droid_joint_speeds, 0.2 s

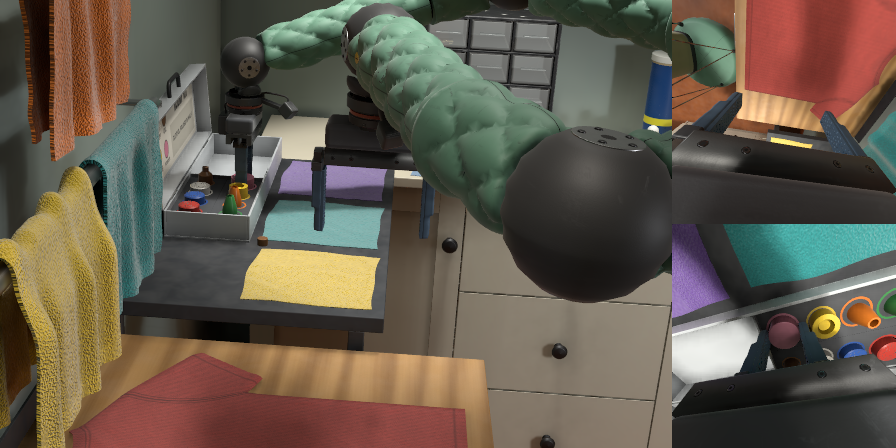R joints 97 53 -116 75 99 -71 20, 890 -523 60, 0 0 -100, 0 100 0, 41. L joints 99 50 -93 125 97 -90 -16, 619 161 252, 0 0 -100, 100 0 0, 110. Torso joints 679. Base. Camera 562 1331 708, 8 -93 -37, -99 -10 4

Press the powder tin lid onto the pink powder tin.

[-0.02, -0.01, 0.00, -0.02, 0.00, 0.01, -0.01, 0.71, 0.00, 0.00, 0.00, -0.01, 0.00, 0.00, 0.00, 0.00, -0.001, 0.000, 0.000, 0.00]
